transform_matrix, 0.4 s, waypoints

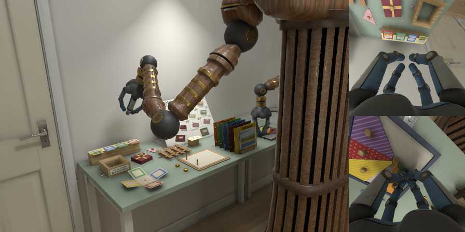R 488 -311 30, -1 -5 -100, 5 100 -5, 8, tips 0 -13 178, 15 -1 180, 0 15 179, -14 0 179. L 600 540 300, 46 27 -85, -83 46 -31, 24, tips 0 22 179, 22 0 179, 0 -22 179, -21 0 179. Camera -760 1005 646, 85 -46 -27, -49 -87 -5
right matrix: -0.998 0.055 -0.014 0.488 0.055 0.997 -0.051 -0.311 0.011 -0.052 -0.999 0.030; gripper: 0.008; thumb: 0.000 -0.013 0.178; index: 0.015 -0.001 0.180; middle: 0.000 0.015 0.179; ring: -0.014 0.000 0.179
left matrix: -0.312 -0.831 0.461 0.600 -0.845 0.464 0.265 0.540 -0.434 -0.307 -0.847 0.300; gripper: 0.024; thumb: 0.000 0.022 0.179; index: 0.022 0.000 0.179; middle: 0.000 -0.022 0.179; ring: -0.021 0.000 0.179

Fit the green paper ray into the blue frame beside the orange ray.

right matrix: -0.998 0.055 -0.005 0.490 0.055 0.998 -0.018 -0.310 0.004 -0.018 -1.000 0.029; gripper: 0.000; thumb: -0.002 -0.002 0.171; index: 0.005 -0.002 0.174; middle: -0.004 -0.006 0.166; ring: 0.004 0.003 0.168
left matrix: -0.312 -0.831 0.461 0.601 -0.845 0.464 0.265 0.540 -0.434 -0.307 -0.847 0.300; ring: -0.022 0.000 0.179
